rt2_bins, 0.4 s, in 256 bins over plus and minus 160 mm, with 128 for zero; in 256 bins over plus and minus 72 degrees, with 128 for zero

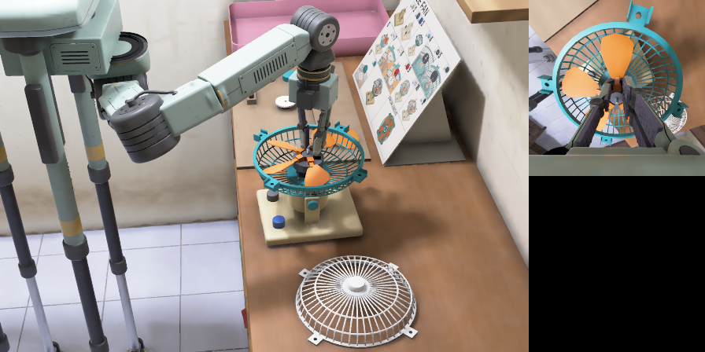R 622 -129 181, -1 -1 -100, 91 -41 -1, 18. Base. Camera 578 -1473 1084, -3 81 -59, 100 2 -3

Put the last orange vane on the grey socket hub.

0 129 133 137 128 128 124 216 128 128 128
